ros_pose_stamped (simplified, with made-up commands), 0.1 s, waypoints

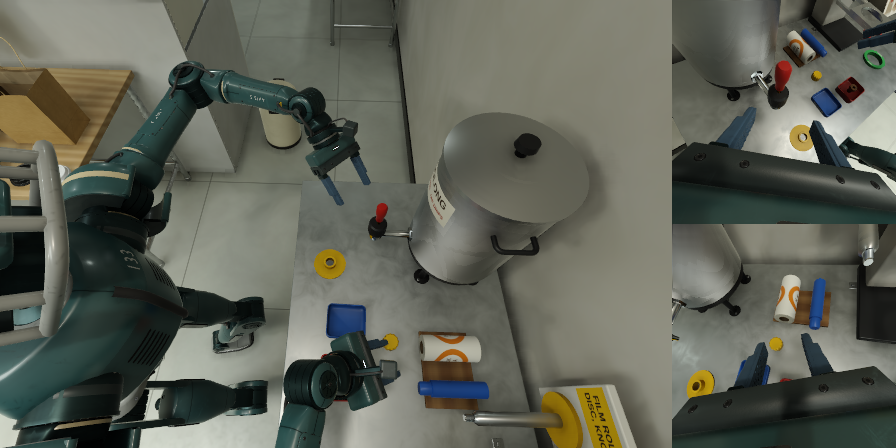R 533 -132 189, 67 13 -73, 18 -98 0, 48. L 525 233 240, 40 -59 -70, -83 -56 0, 75. Base. Camera 421 -180 839, 8 48 -87, 99 -14 1
right_pose: {position: {x: 0.5330, y: -0.1319, z: 0.1887}, orientation: {x: -0.926, y: -0.086, z: -0.366, w: 0.034}}
right_gripper: {position: 0.0479}
left_pose: {position: {x: 0.5251, y: 0.2325, z: 0.2399}, orientation: {x: 0.814, y: -0.434, z: 0.340, w: 0.182}}
left_gripper: {position: 0.0754}
base: {forward: 0.0000, left: 0.0000, turn_left: 0.000}

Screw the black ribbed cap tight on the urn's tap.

left_pose: {position: {x: 0.5170, y: 0.2367, z: 0.2441}, orientation: {x: 0.818, y: -0.424, z: 0.345, w: 0.179}}
base: {forward: 0.0001, left: 0.0001, turn_left: 0.000}
